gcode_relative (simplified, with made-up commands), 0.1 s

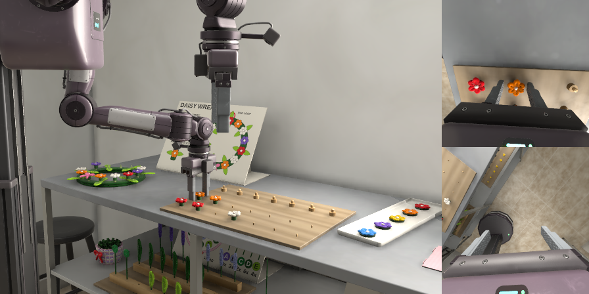R 393 -329 331, 0 0 -100, 0 -100 0, 110. L 381 249 26, 0 0 -100, 71 70 0, 50. Base. Camera 322 -1132 434, 9 98 -18, 100 -9 1

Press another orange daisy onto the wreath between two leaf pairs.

T2 G91 G1 X0.0 Y0.0 Z0.0 A0.0 B0.0 C0.0 S28.8
